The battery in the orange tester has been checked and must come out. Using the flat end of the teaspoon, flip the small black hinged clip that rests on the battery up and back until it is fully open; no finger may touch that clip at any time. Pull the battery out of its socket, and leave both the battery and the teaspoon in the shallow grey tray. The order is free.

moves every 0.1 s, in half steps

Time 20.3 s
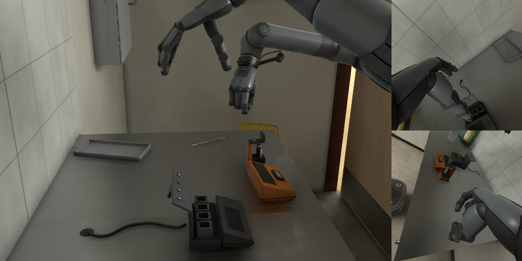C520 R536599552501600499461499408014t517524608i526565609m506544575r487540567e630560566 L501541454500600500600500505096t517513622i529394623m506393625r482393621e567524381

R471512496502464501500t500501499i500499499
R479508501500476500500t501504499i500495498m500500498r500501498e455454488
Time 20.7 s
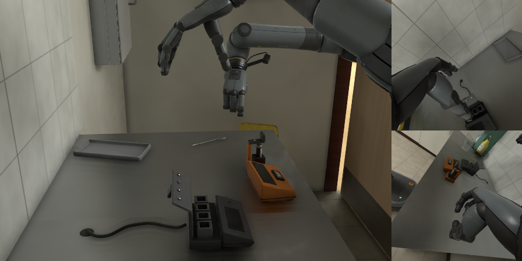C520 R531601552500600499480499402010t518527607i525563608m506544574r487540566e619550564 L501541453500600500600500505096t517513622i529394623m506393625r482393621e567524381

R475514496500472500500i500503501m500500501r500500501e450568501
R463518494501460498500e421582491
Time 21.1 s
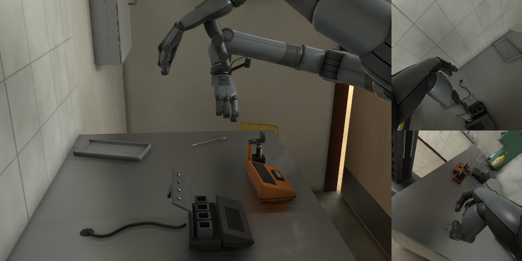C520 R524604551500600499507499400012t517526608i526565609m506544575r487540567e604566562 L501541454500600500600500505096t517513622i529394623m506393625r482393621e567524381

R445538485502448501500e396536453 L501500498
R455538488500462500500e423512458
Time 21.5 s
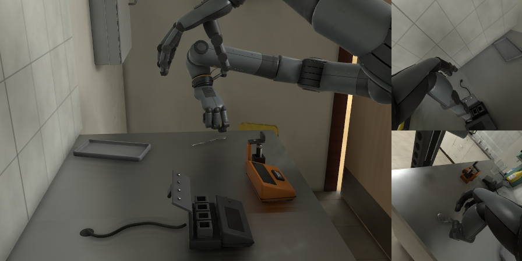C520 R514612548500600499536499407011t517527608i526565609m506544575r487540567e587570553 L501542453500600500600500505096t517513622i529394623m506393625r482393621e567524381

Re493498496
L501500498
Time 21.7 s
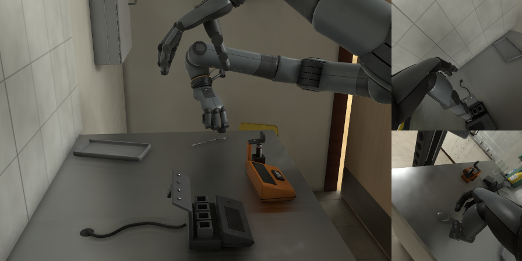C520 R514613548500600500538500407011t517527608i526565609m506544575r487540567e586570552 L501541454500600500600500505096t517513622i529394623m506393625r482393621e567524381

R500500500 L501500498
hold
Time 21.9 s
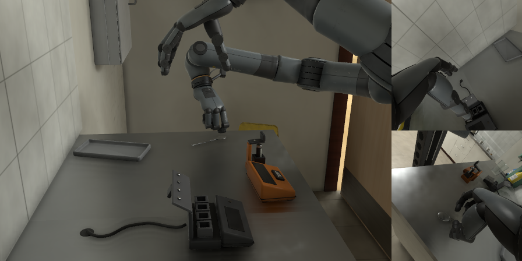C520 R514613549500600500537500407011t517527608i526565609m506544575r487540567e586570552 L501541454500600500600500505096t517513622i529394623m506393625r482393621e567524381

R497504496
R497508496
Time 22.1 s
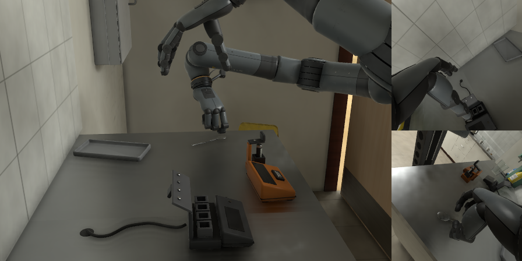C520 R513613548500600500537500407011t517527608i526565609m506544575r487540567e586570552 L501541454500600500600500505096t517513622i529394623m506393625r482393621e567524381

R497512496
R499510497e502496501 L500500500
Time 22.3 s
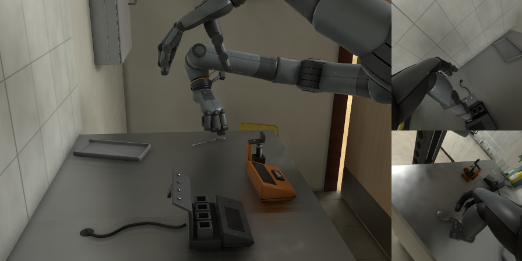C520 R513615548500600500537500407011t517527608i526565609m506544575r487540567e586571552 L501541454500600500600500505096t517513622i529394623m506393625r482393621e567524381

R500510496e501492503
R497508496e498496499
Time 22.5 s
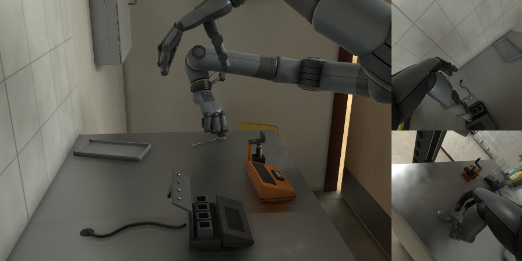C520 R513616548500600500537500407011t517527608i526565609m506544575r487540567e586570552 L501541454500600500600500505096t517513622i529394623m506393625r482393621e567524381

R497510494e496500498
R497510496e498500499
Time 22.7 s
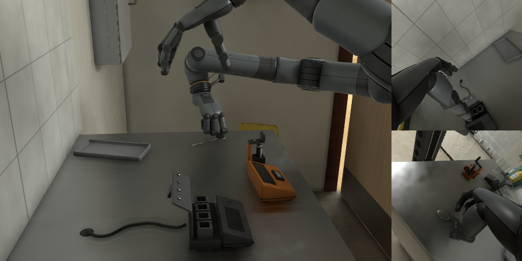C520 R512617547500600500537500407011t517527608i526565609m506544575r487540567e585570552 L501541454500600500600500505096t517513622i529394623m506393625r482393621e567524381

R499512497
R501510498
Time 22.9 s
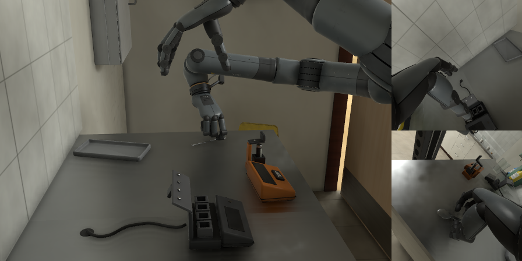C520 R512618547500600500537500407011t517527608i526565609m506544575r487540567e585570552 L501541454500600500600500505096t517513622i529394623m506393625r482393621e567524381

R501510498
R500510500
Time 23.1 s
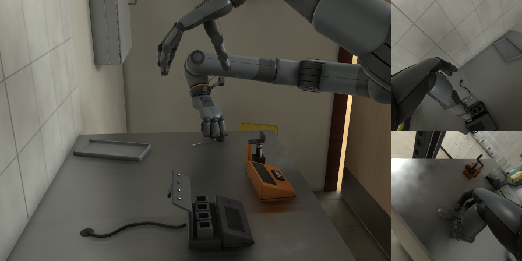C520 R512619547500600500537500407011t517527608i526565609m506544575r487540567e585570552 L501541454500600500600500505096t517513622i529394623m506393625r482393621e567524381

R500510500
R500510500
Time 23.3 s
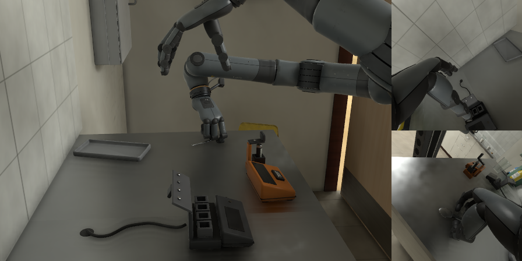C520 R512620547500600500537500407011t517527608i526565609m506544575r487540567e585571552 L501541454500600500600500505096t517513622i529394623m506393625r482393621e567524381

R500500500
hold
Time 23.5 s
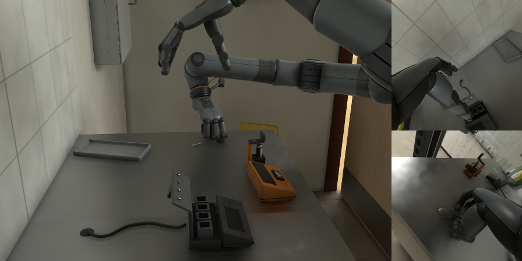C520 R512620547500600500537500407011t517527608i526565609m506544575r487540567e585571552 L501541454500600500600500505096t517513622i529394623m506393625r482393621e567524381

hold
hold
Rt500499500
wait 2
Rt500504500i500495500
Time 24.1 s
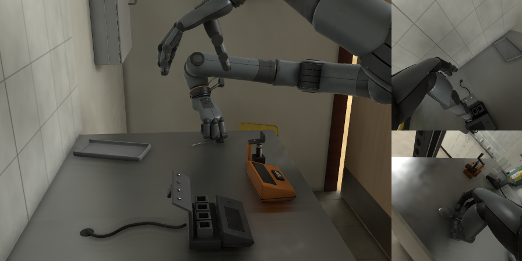C520 R512620547500600500537500407011t517527608i526565609m506544575r487540567e585571552 L501541454500600500600500505096t517513622i529394623m506393625r482393621e567524381

hold
R500502500
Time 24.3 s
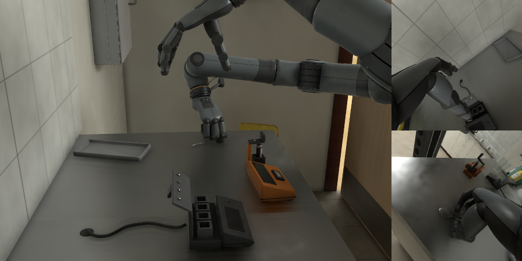C520 R512620547500600500537500407007t517529608i525562609m506544575r487540567e585571552 L501541454500600500600500505096t517513622i529394623m506393625r482393621e567524381

Rt500503500i500495500
Ri500495500
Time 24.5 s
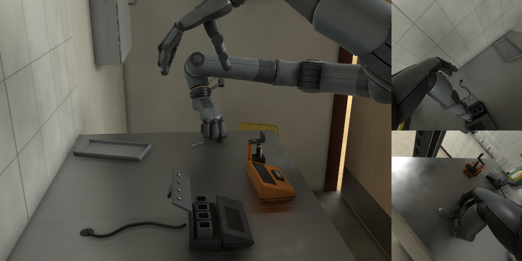C520 R512620547500600500537500407004t518531607i525560609m506544575r487540567e585571552 L501541454500600500600500505096t517513622i529394623m506393625r482393621e567524381

hold
Rt500502500i500495500
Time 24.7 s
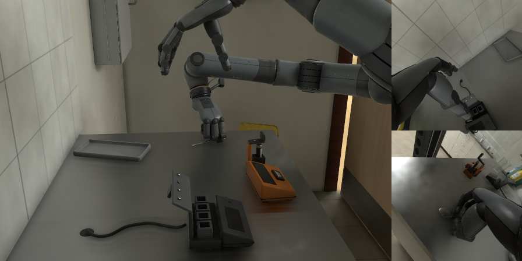C520 R512620547500600500537500407002t518532607i525557609m506544575r487540567e585571552 L501541454500600500600500505096t517513622i529394623m506393625r482393621e567524381

Rt500503500i500495500
Rt500503500
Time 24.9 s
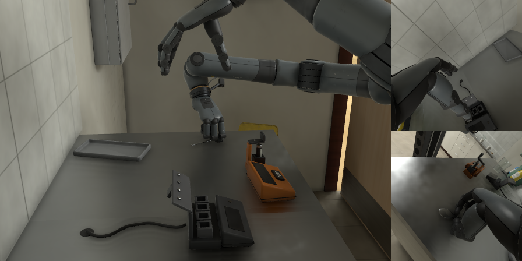C520 R512620547500600500537500407000t518533607i525554609m506544575r487540567e585571552 L501541454500600500600500505096t517513622i529394623m506393625r482393621e567524381

Rt500499500i500500501
Rt500502499i500498498m500500499r500500499
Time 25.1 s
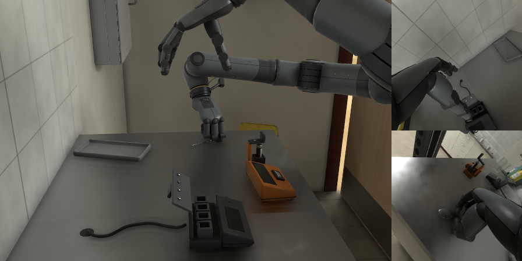C520 R512620547500600500537500407000t517534608i524553609m506544575r487540567e585571552 L501541454500600500600500505096t517513622i529394623m506393625r482393621e567524381

Rt500503499i500497498m500500497r500500497
Rt501505499i500496498
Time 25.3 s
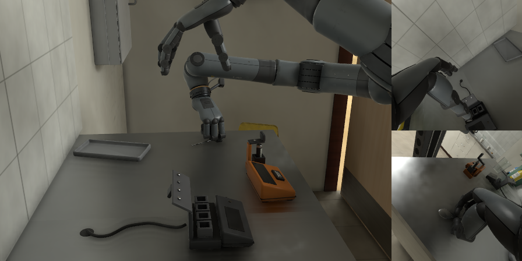C520 R512620547500600500537500407000t517534607i524553608m506544574r487540566e585571552 L501541454500600500600500505096t517513622i529394623m506393625r482393621e567524381

R500502500m500500497r500500497
Rm500500497
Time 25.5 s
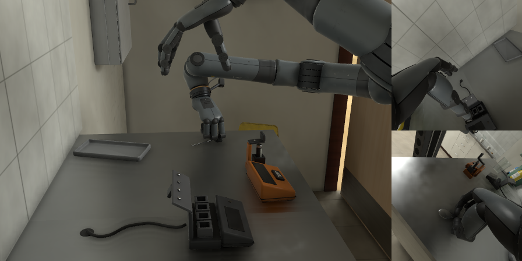C520 R512620547500600500537500407000t517534607i524553609m506544572r487540564e585571552 L501541454500600500600500505096t517513622i529394623m506393625r482393621e567524381

Rr500501498
R500500500
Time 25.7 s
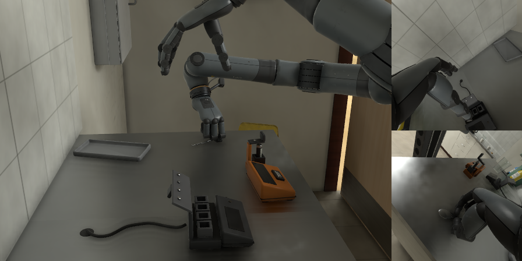C520 R512620547500600500537500407000t517534607i524553609m506544570r487541563e585571552 L501541454500600500600500505096t517513622i529394623m506393625r482393621e567524381

R500494500
R500484500
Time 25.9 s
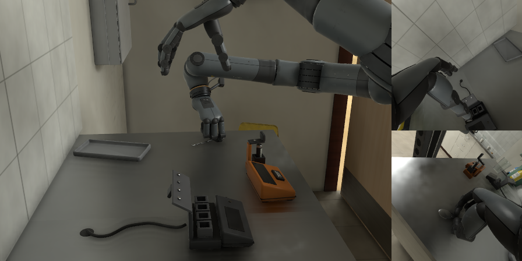C520 R512620547500600500537500407000t517534607i524553609m506544570r487541562e585571552 L501541454500600500600500505096t517513622i529394623m506393625r482393621e567524381

R505470496t501505498i500495497m500500499r500500499
R514456489502498501500
